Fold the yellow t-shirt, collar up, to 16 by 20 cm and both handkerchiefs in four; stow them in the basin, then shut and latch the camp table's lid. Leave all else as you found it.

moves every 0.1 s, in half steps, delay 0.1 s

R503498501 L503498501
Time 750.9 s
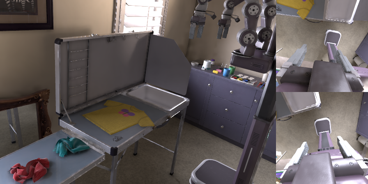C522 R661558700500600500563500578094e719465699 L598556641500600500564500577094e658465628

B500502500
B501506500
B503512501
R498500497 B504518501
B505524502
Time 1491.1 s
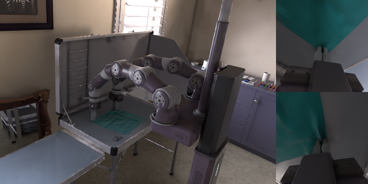C522 R481695642500600500418500558017e532596619 L452696599500600500500500400017e491594562

R499498506500500500508 L499500491500500500509
R499498506 L498502489
R497498507500500500509 L498502489500502500508
R497498507 L499502491
L498500494
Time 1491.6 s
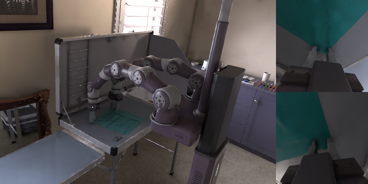C522 R480695643500600500418501558034e532599620 L451697597500600500499500400034e490594561

R501498502
hold
hold
R502478499501500502500 L502478499
R502458499 L503458498501498502500
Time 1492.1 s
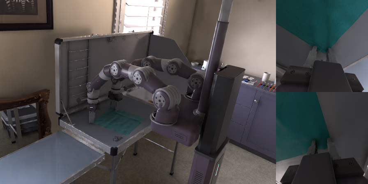C522 R479693644500600500418500558034e532597620 L450695597500600500499500400034e490593560

R503450498 L503450498501492502500
R505454497 L505454497500486500500
R506460498 L505460497499478498500
R511468498 L507466495499472498500
R515472497 L510470493500468500500
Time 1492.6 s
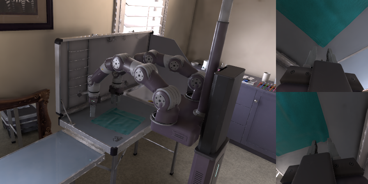C522 R481682643500600500418500558034e534587619 L451684596500600500515500401034e492583559

R520472494 L515474490500468500503
R526474492 L519476489500468500500
R529478492500500500503 L523478487500470500500
R533480492 L525480483499470498500
R536480489 L526482482499468498500
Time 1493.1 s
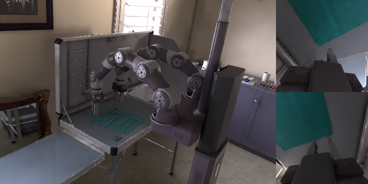C522 R487676642499600500418499558037e538577618 L456678593500600501544501410037e495574556

R540484487 L530484480498468501500
R544486487 L532486480498470501500
R549488486 L536486478499470498500
R553488485 L539488476499470498500
R557490485 L541492474500470500500
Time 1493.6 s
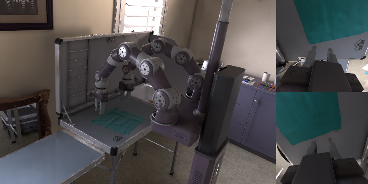C522 R499673638499600500418499558037e544567616 L465675587499600500568501427037e500566554

R559492484 L541494472500470500500
R551496486 L536496475499474498500
R539498490 L528498481499480498500
R523498494 L516500489
L505498497500498500500
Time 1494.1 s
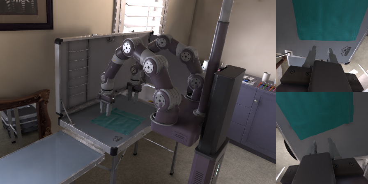C522 R511672635499600500418499558037e550561615 L473674581500600500582500443037e503561551

hold
hold
R491508497500498500500 L507508503500498500500
R481520496500494500500 L513520508500494500500
R472532498500490500500 L515532511500490500500
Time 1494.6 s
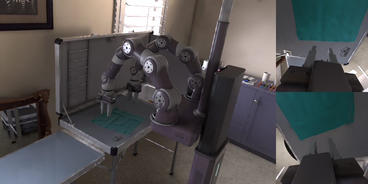C522 R509675635500600500417500556037e548564616 L474676582500600500583500445037e503563552

R469538497500486500500 L516540513500488500500
R473544497500486500500 L515544511500486500500
R481546496500486500500 L513546508500486500500
R491546497500490500500 L508546504502490499500
R499546498501494502500 L503546501502494499500
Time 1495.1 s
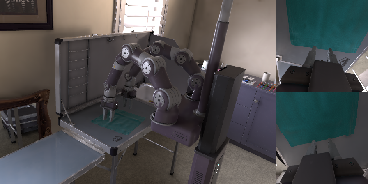C522 R502687635501600500411501546037e541575617 L477689585500600500589499454037e501571558

R502540499501496502500 L502540499
R502530499 L502530499
R502516499 L502516499
hold
hold
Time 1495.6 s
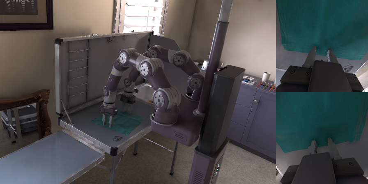C522 R502694635500600500410500544037e539581618 L477696585501600500590499456037e500577559

hold
hold
R500502500 L500500500
R502504499 L500504500
R502504499 L502504499
R502504499 L503504498
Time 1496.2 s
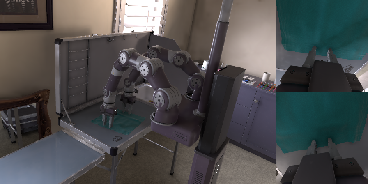C522 R502695635500600500410500544037e539581618 L477696585501600500590500455037e499578560

R502506499 L503504498
R502506499500500500497 L502504499
L500504500500500500497
L500504500500500500509
R502506499500500500509
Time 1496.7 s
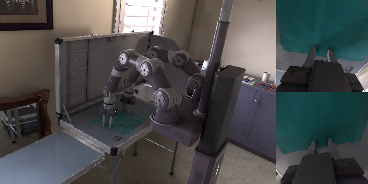C522 R502695635500600500410500544037e538582618 L477697585500600500590500455034e499578560

hold
hold
hold
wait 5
R503504498499500498490 L502504499499500498490
R503504498499500498490 L502504499499500498490
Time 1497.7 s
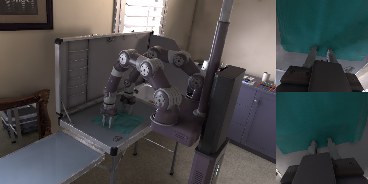C522 R502695635500600500410500544028e538582618 L477697585500600500589500455028e499578560

R502506499
R503506498500500500503 L503504498500498500503
R503506498500500500494 L503504498500498500494
R503504498500500500490 L503504498499500498490
R503504498499500498490
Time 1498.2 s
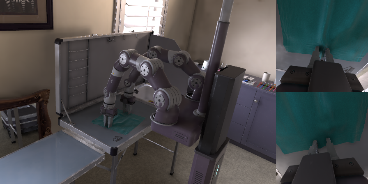C522 R502695635500600501410500544019e538582618 L477697585500600500590500456019e499578560

R502506499 L503506498502500499503
R502506499500500500494 L503504498502500499494
L502504499499500498490
hold
L502506499500500500503
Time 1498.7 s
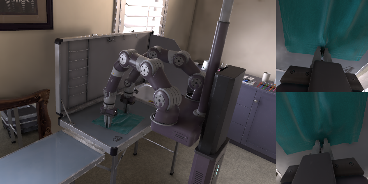C522 R502695635500600501410500544013e538582618 L477697585500600500590500456011e499579560

R504506499499500498494 L502506499500500500497
L502504499
R503506498500500500503
hold
R504506499500500500495 L503504498502500499495
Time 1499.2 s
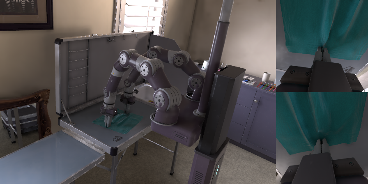C522 R502695635500600501410500545006e538582618 L477697585500600500590500456007e499578560

hold
R503504498
hold
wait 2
R503492498 L503492498
R504478499499500498500 L503478498
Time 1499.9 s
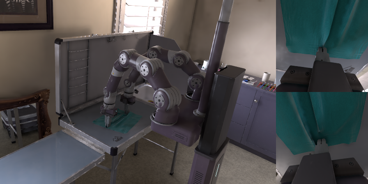C522 R502695635500600501411500545001e539581618 L477697585500600500590500456002e500578560

R502458499 L502458499
R502448499 L502446499498502501500
R502444499 L503444498
R502446499497502499500 L502446499499502498500
R502446499498508501500 L501446502499506498500
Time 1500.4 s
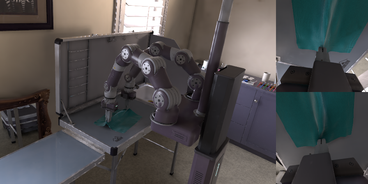C522 R502683635500600500411500545001e542571616 L477685585500600500589500455002e503568556

R506446498500512500500 L498446504500512500500
R513442498501516502500 L496442508501516502500
R519440496501520502500 L492440513502520503500
R524442496501522502500 L488442521502522503500
R527444496499522503500 L485444525502522503500
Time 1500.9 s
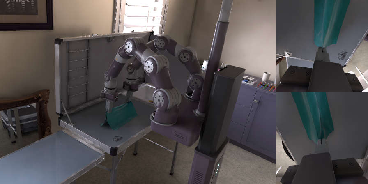C522 R505668634498600501418498557001e550559613 L475670588498600501582502443002e507559553

R528454495499522503500 L485454527501522502500
R530464494501522502500 L486464529502522503500
R527476496501522502500 L488478528502522503500
R524486496499524503500 L489486527502524503500
R524490496499526503500 L490490531502526503500
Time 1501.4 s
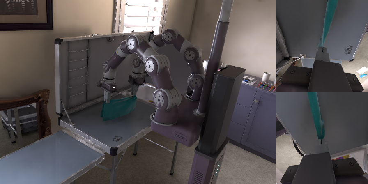C522 R512658633495600502432495573001e558551610 L471660595496600503568505427002e508557554

R525492495499526503500 L492492535502526503500
R527492493499526503500 L494494538502526503500
R527492496499526503500 L496494539502526503500
R524494496499526503500 L497494541502526503500
R523496494501526502500 L498496543502526503500
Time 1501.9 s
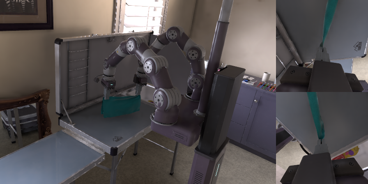C522 R519656632492600503452494588001e564547609 L469658606495600505548507412002e508562559

R520496494501524502500 L498496543502524503500
R520496494499526503500 L500496542502526503500
R517496493498526501500 L501498540502526503500
R515498490498526501500 L502498542502526503500
R512500489498526501500 L502500542503526505500
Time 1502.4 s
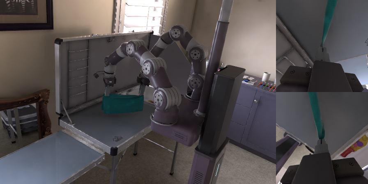C522 R524656631492600504475494597001e567545607 L469658618494600507525509404002e508567564

R513500491497526499500 L504500541505524507500
R512500492497524499500 L506500540505526507500
R510502490497524499500 L506502540505526507500
R510502490497526499500 L507504542505524504500
R509504492497526499500 L508504543505524504500
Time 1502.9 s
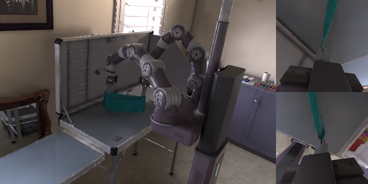C522 R527657629492600504499496600001e568544606 L471659630491599512501512401002e509574570

R507504493497524502500 L509504542505526507500
R507504493498524501500 L511504541505526507500
R507504493498522501500 L512504535503520505500
R505504494497516499500 L508504526502514503500
hold
